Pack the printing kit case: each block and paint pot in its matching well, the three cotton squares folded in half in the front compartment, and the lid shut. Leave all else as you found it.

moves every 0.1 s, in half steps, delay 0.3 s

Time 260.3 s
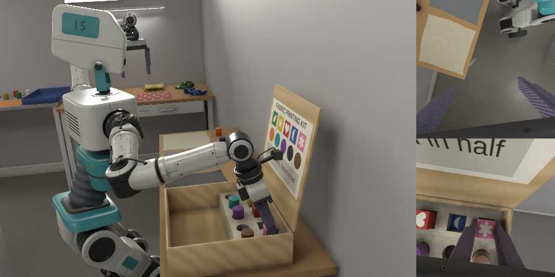C519 R535642457531595504513500401033e441596458 L405569706499600500417499444128e341536688

hold
hold
R500500500500502500510
R500500500500502500507
hold
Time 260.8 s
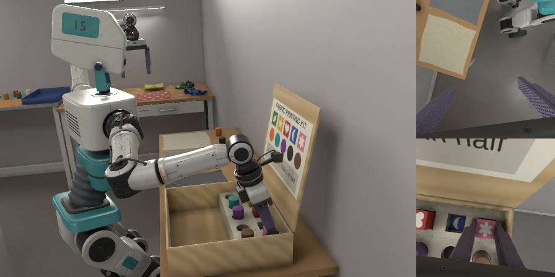C519 R535643457531595504513500401033e441596457 L405569706499600500417499444128e341536688

hold
hold
hold
R500498500
R500490500
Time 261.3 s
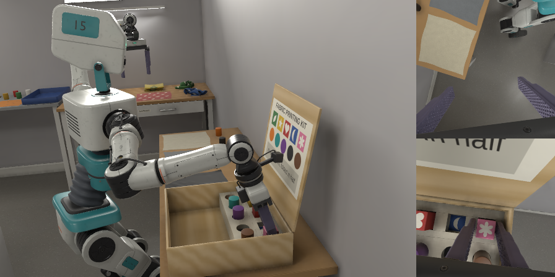C519 R535643457531595504512500401040e441596457 L405569706499600500417499444128e341536688

R500482500
R500474500
R500466500
R500460500e514502503
R500460500e514502503
R502476500e512494501
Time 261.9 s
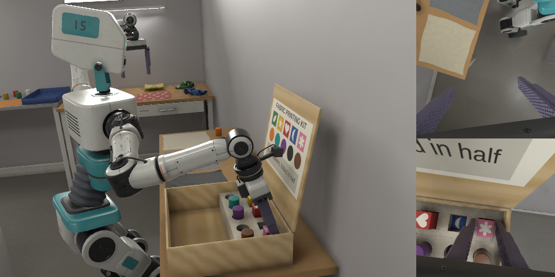C519 R535638457531595504512500401040e441595458 L405569706499600500417499444128e341536688

R500492500
hold
R500500500
R500500502500500500503
R497492510
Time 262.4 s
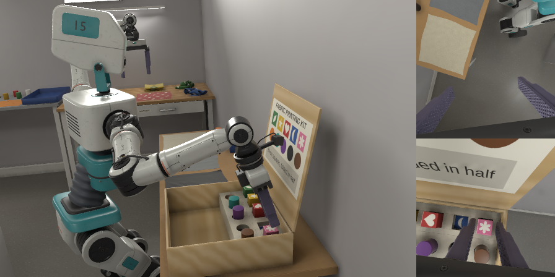C519 R535632457531595504512500401040e444595458 L405569706500600500417500444128e341537688

R494480521500498498505
R490470535
R485466545500500498507
R486470561500500496500
R485478573502500496500e494506499
R484486583502500496500e504510502
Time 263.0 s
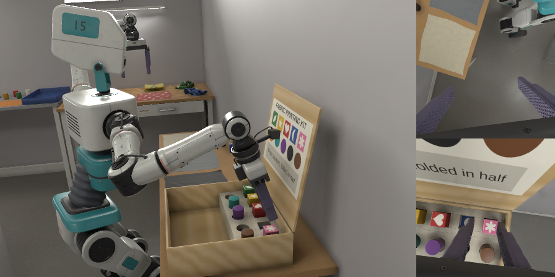C519 R533627463532595504513500401050e443594458 L405569706499600500417499444128e341537688

R485494587
R485498587500502498500
R487498589502502496500
R487496589502500496500
R487498587502500498500e529496507
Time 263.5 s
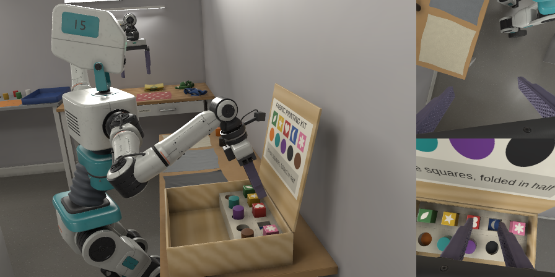C519 R529622484536593504512499401050e443595458 L405569706499600500417499444128e341536688

R489498589502500498500e539496510
R489498589500500498500
R487498587500502498500
R489498587502502496500
R491500588
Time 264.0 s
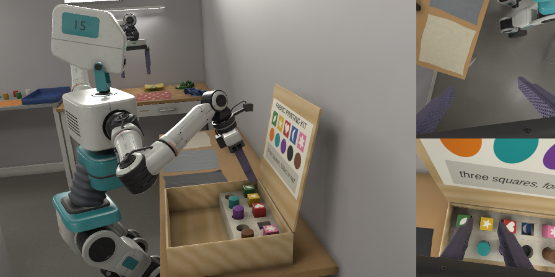C519 R525621509539592504511500401050e452593460 L405569706500600500417500444128e341537688

R491500588502500498500
R491500590500500498500
R491500590500500498500
R493500590502502498500
R493500588502502498500
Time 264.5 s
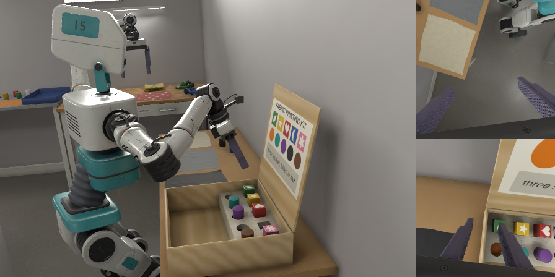C519 R523621531541591504509500400050e465588466 L405569706499600500417499444128e341536688

R493502588500500498500e566478567
R493502588500500498500e561476573
R495502588e556480578
R495504590502502498500e552484584
R495506590e545486587
